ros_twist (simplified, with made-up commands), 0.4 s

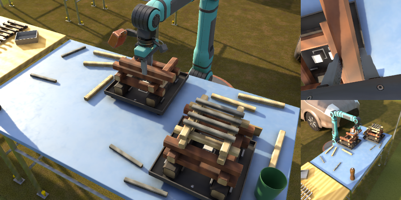R 640 -111 218, 0 0 -100, 100 -9 0, 32. Base. Camera 1428 260 849, -67 -30 -68, -41 91 -1

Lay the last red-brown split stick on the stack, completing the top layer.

twist: {linear: {x: -0.228, y: -0.053, z: -0.012}, angular: {x: 0.00, y: 0.01, z: 0.01}}
gripper: {position: 0.000}
cmd_vel: {linear: {x: 0.000, y: 0.000}, angular: {z: 0.000}}
